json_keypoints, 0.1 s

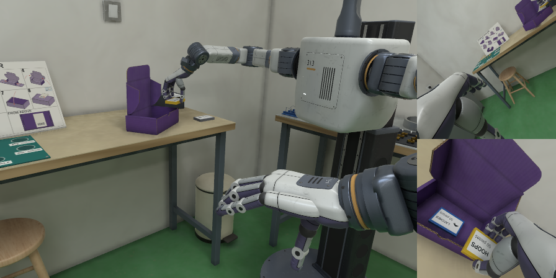R 433 -538 931, 0 -1 -100, 73 -68 0, 50, tips 16 11 124, 21 76 126, 4 76 125, -13 76 121, -28 73 109. L 602 438 930, 23 -39 -89, -46 76 -45, 96, tips 15 12 123, 21 -104 125, 4 -107 126, -13 -107 122, -27 -101 104. Camera 829 751 1186, -38 -87 -31, -92 39 3
{"right": {"points": [433.8, -536.7, 1050.8, 407.7, -513.8, 930.7, 458.8, -561.5, 930.9], "thumb": [15.6, 11.4, 124.4], "index": [21.0, 76.5, 125.5], "middle": [3.9, 76.3, 125.4], "ring": [-12.8, 75.8, 121.5], "little": [-27.9, 72.9, 109.5]}, "left": {"points": [574.8, 484.2, 1037.4, 575.3, 482.0, 904.1, 629.2, 393.5, 956.2], "thumb": [14.7, 12.1, 123.0], "index": [21.0, -104.1, 124.8], "middle": [3.5, -106.6, 125.8], "ring": [-12.8, -106.8, 121.9], "little": [-27.1, -101.4, 103.8]}}

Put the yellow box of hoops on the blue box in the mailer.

{"right": {"points": [478.3, -508.4, 1045.6, 457.2, -491.0, 925.5, 498.2, -527.5, 925.6], "thumb": [15.1, 29.8, 122.3], "index": [20.9, 66.7, 124.2], "middle": [4.1, 70.3, 124.2], "ring": [-12.6, 72.7, 120.9], "little": [-27.9, 72.7, 109.4]}, "left": {"points": [574.7, 484.3, 1037.4, 575.2, 482.0, 904.2, 629.1, 393.6, 956.3], "thumb": [14.7, 12.1, 123.2], "index": [21.0, -105.8, 124.5], "middle": [3.6, -106.8, 125.7], "ring": [-12.7, -106.7, 121.9], "little": [-27.8, -104.4, 101.9]}}
